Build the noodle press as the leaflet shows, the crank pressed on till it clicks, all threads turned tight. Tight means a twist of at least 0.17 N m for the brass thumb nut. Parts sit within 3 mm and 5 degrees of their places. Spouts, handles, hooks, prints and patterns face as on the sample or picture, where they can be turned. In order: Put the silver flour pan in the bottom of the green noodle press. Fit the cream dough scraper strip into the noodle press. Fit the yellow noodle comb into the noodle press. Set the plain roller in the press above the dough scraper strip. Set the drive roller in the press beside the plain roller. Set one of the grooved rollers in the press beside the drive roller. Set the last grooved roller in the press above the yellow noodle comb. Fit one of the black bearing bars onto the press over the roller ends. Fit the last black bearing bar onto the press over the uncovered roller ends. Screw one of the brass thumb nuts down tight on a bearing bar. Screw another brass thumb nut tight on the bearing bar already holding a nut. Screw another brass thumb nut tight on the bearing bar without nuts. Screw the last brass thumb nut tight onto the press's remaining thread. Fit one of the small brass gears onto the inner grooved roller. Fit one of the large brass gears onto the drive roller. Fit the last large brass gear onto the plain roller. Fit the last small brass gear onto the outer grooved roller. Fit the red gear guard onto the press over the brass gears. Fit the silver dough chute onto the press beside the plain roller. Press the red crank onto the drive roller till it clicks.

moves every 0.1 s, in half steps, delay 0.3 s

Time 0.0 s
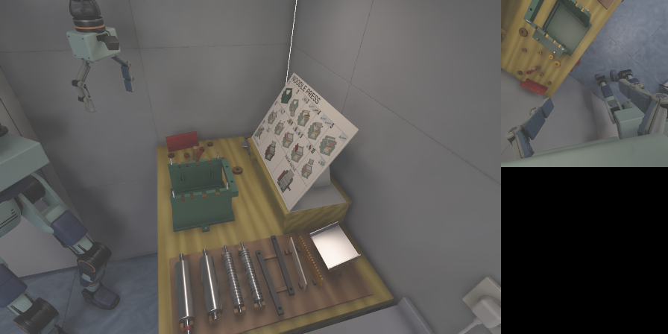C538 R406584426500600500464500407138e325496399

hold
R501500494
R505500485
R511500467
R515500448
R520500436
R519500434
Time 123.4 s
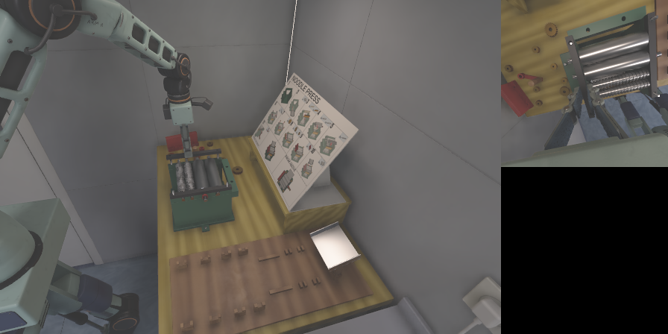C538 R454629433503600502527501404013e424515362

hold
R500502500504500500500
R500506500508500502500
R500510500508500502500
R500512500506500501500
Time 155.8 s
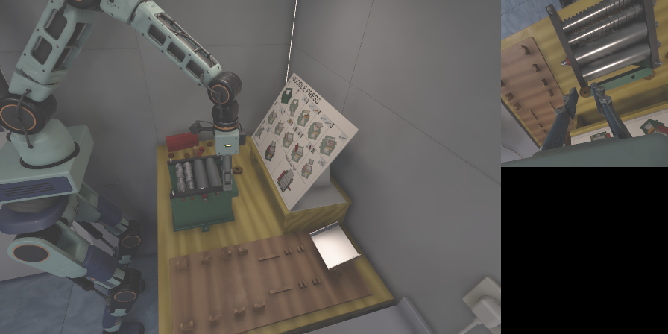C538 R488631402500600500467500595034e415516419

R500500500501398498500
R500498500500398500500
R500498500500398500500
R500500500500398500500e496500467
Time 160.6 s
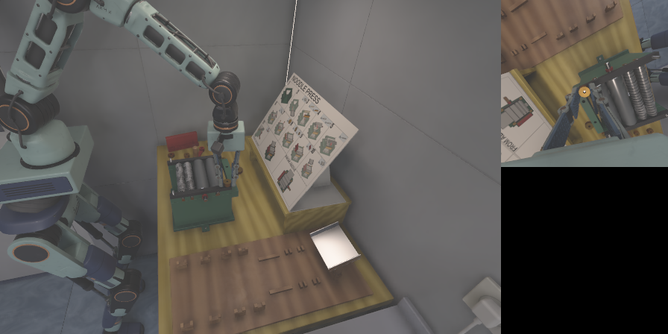C538 R488631402500600500401500512024e415515412

R498500499499602502500e503504523
R498500499500602500500
R498500499500600500500
R498500499499582502500
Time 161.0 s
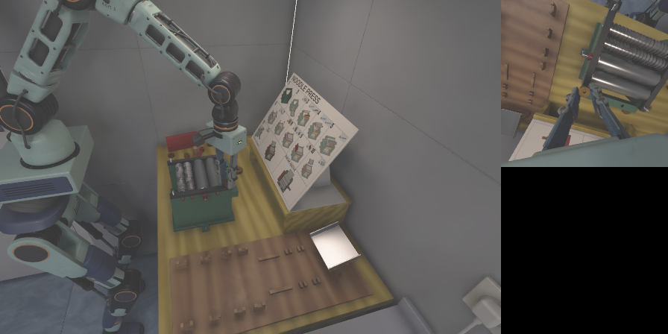C538 R488631402500600500438500578024e415516417

R498500499501560503500
R498500499500532500500
R498500499500510500500
hold
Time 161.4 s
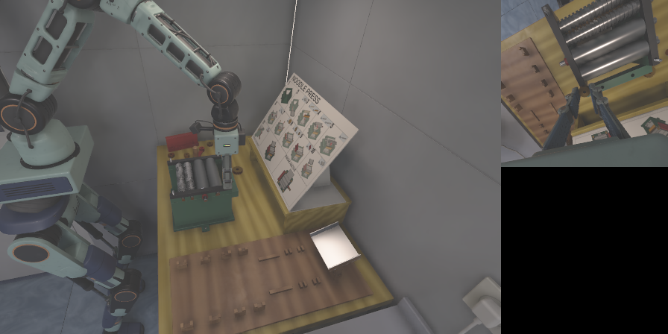C538 R488631402500600500499500600024e416517422

hold
R498500499499476502510
R498500499499452502509
R498500499500426500500
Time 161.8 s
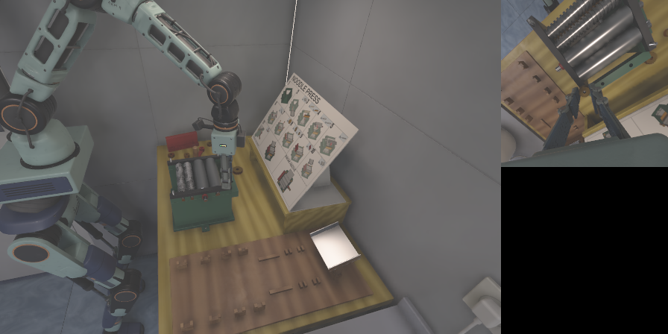C538 R488631402500600500509500600024e416517423

R500500500500406500500
R502500501500398500500
R502500501500396500500
R500500500500396500500
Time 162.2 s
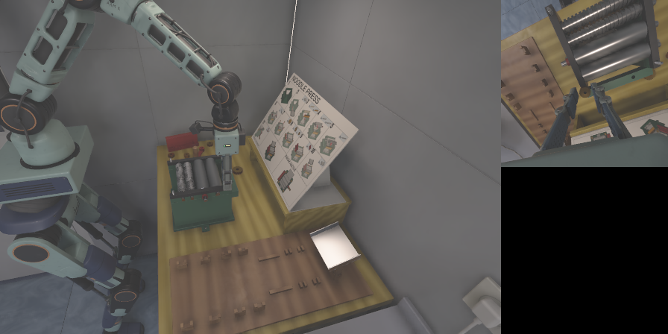C538 R488631402500600500468500595033e415516419

R500500500500396500500
R500500500500398500500e497498466
R500500500500396500500
R500500500502398501500
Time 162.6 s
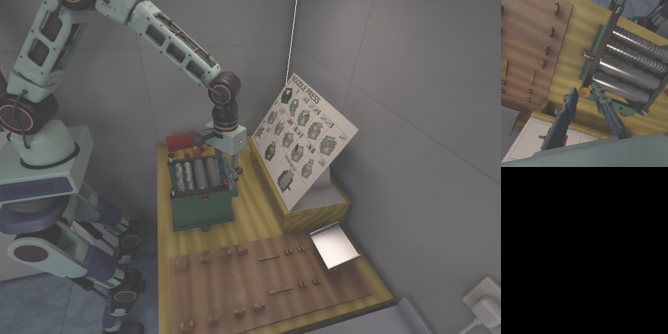C538 R488631402500600499415500553033e415515415

R502500501502396501500
R500500500500396500500
R498500499500398500500
R500500500500398500500
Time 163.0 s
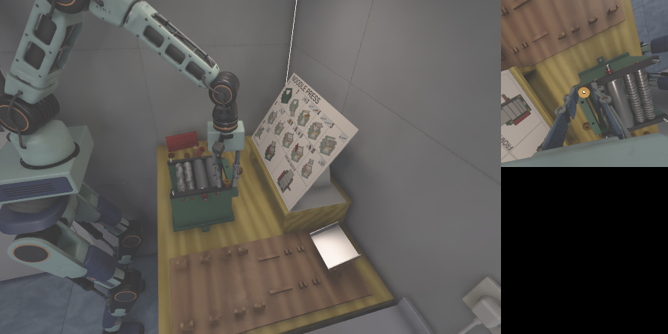C538 R488631402500600499402500478033e414515408

R500500500500398500500
R500500500500396500500
R500500500500398500500
R500500500500396500500e499506464
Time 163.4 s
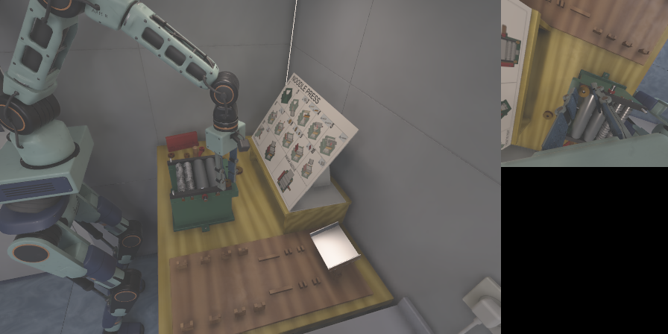C538 R488632402500600499446499416033e414515402

R500500500500396500500
R501500498500398500500
R500500500500398500500
R500500500500396500500
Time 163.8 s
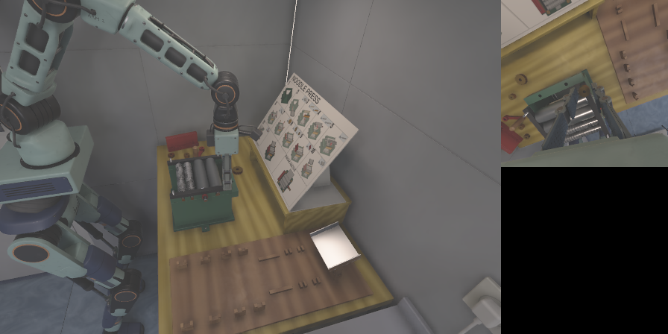C538 R488632402500600499530499405033e414516394

R500500500500398500500
R500502500500398500500
R500500500500396500500
R500500500500398500500
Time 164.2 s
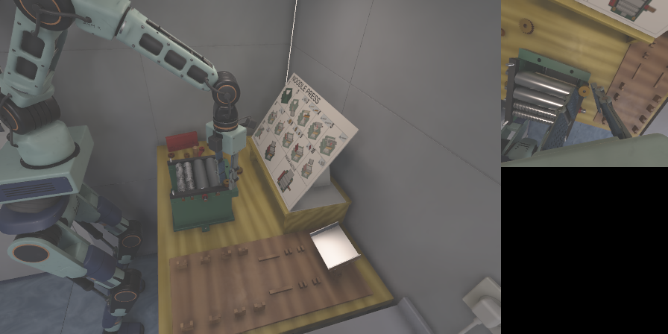C538 R488632401500600499588500453033e414518388

R500500500500400500500
R500500500500418500500e500514469
R500500500500444500480
R500500500500490500500
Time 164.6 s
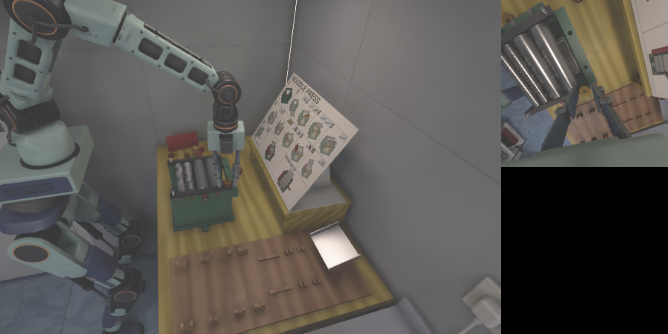C538 R488632401500600499596501528033e413521382

R500500500500534500500
R498500499500570500500
R498500499500594500500
R498500499500602500500
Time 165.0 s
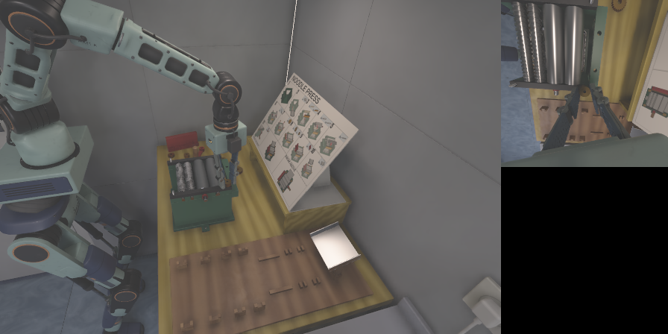C538 R488632401500600499585501552024e414521380

R498500499500602500500
R498500499500602500500
R498500499500602500500
R498500499499602502500e503494523
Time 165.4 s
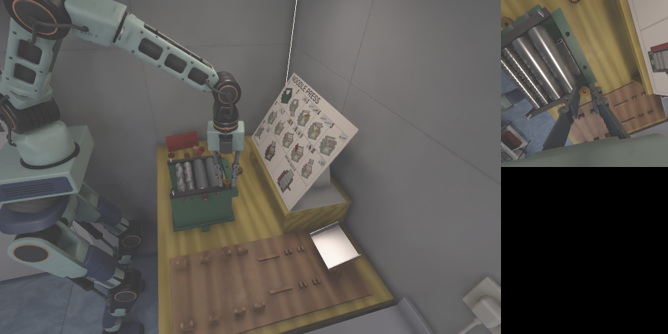C538 R488632401500600499599500486024e413518387

R498500499501600503500
R498500499502602501500
R498500499500602500500
R498500499500602500500
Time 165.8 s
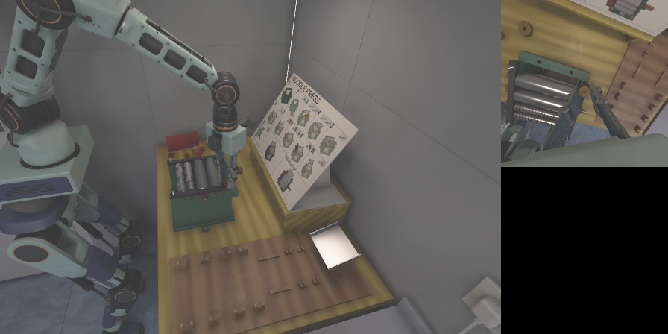C538 R488632402500600499562499421024e414517393

R498500499499602502500
R498500499499604502500
R498500499500602500500
R498500499500602500500
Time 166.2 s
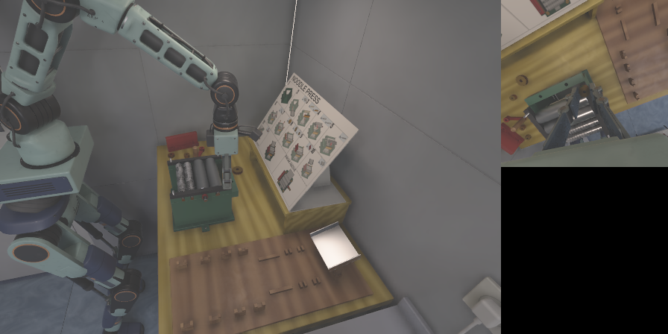C538 R488632402500600500490500400024e414515399

R498500499500602500500
R498500499500602500500
R498500499500602500500e502502520
R498500499500602500500
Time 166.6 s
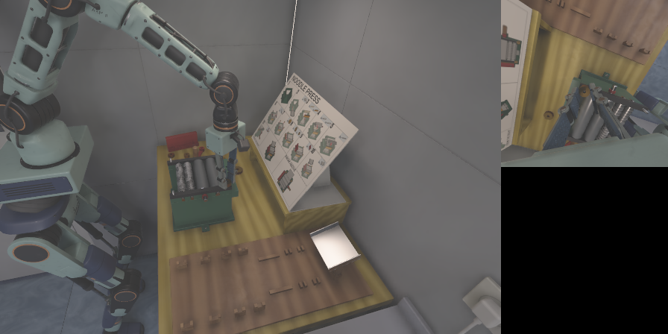C538 R488632402500600500424500435024e414515406

R498500499500600500500
R498500499500592500500
R498500499502582501500
R498500499502572501500
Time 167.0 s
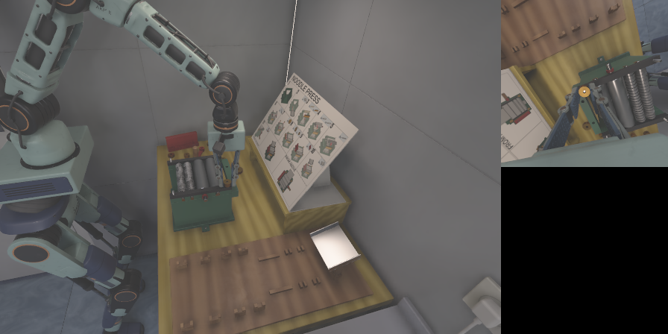C538 R488632402500600500400500506024e414515411

R498500499499568502500
R499500502499562502500
R501500503500554500500
R500500500500548500500
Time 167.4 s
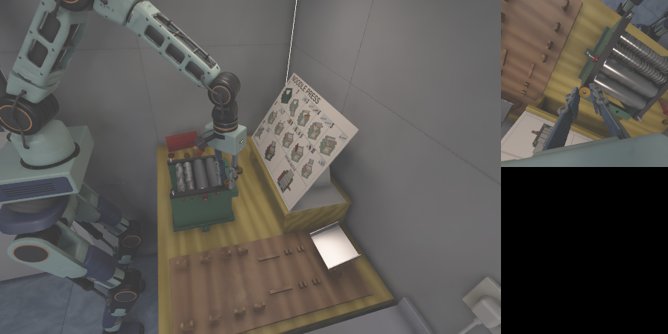C538 R488632401500600500417500555024e415515414

R500500500500544500500
R500500500500540500500
R500500500500532500500
R500500500500520500500
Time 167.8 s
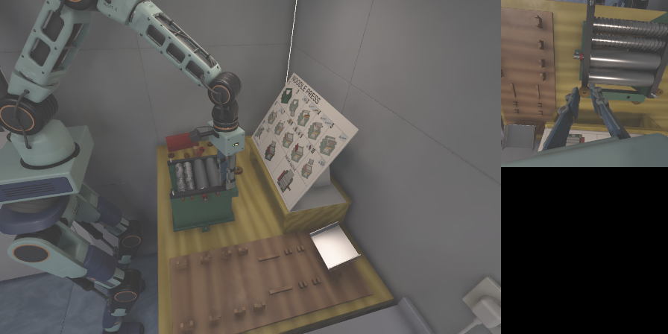C538 R488631402500600500446500584024e415516418

hold
hold
R500500500500524500500
R500500500500548500500
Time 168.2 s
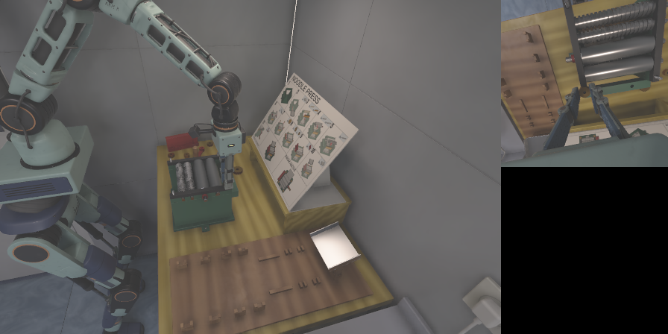C538 R488631402500600500467500594024e415516420

R500500500500554500500e501502510
R500500500500546500500
R500500500500530500500
hold
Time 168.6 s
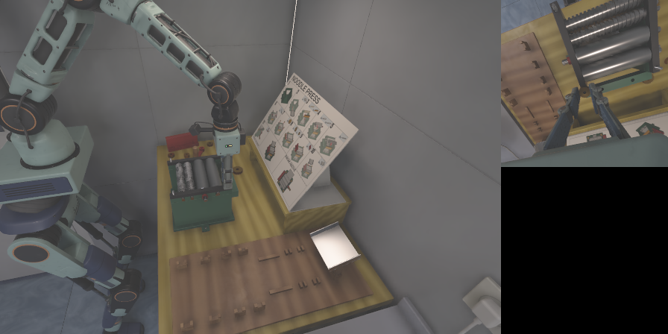C538 R488631402500600500484500599024e416517421

hold
R501500498500502500510
hold
hold
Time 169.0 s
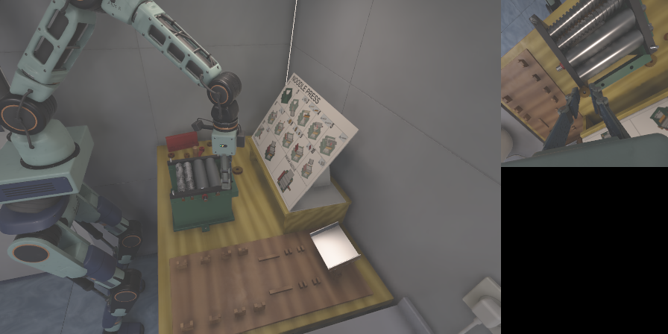C538 R488631402500600500505500600024e416517422

hold
R499500502
hold
hold
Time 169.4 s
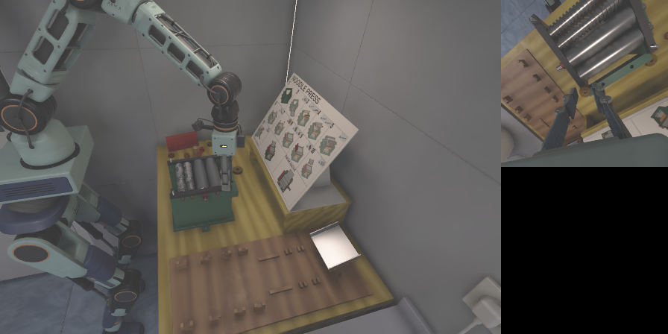C538 R488631402500600500506500600034e416517422

hold
R500488500
R501476503500498500500
R498468511500488500500
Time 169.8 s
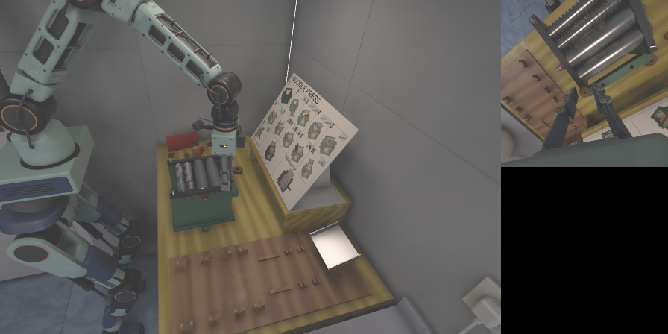C538 R488632402500600500506500600034e416517422

R495468523500476500504
R494474541500460500500
R492480556500444500500
R490482566499432502500
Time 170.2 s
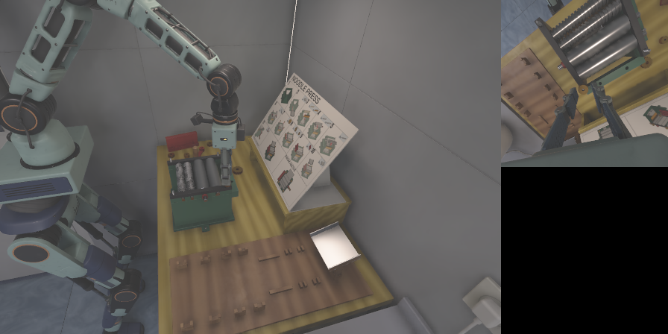C538 R488625404500600500497500600034e412514423

R490482574500424500500
R491482576500422500500
R489484575500422500500
R489494575500422500500
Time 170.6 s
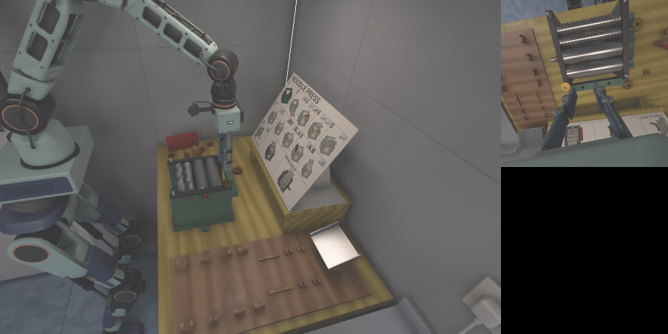C538 R486621418500600500450500587038e408511424

R489502575500420500500
R490514574500422500500
R489526575502424501500
R488540577502422501500
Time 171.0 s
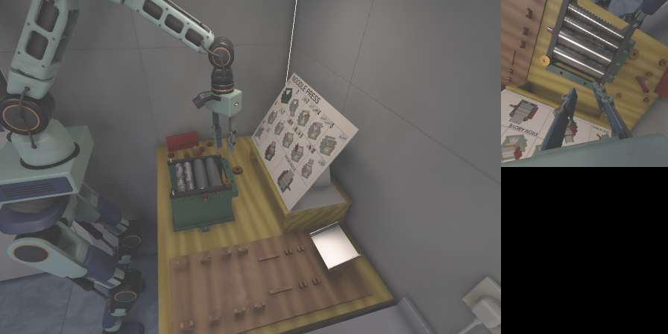C538 R483620435500600499410500543038e406510427

R490552574500422500500e526520511
R490564571500426500500
R492570568500430500500
R492574568501432498500
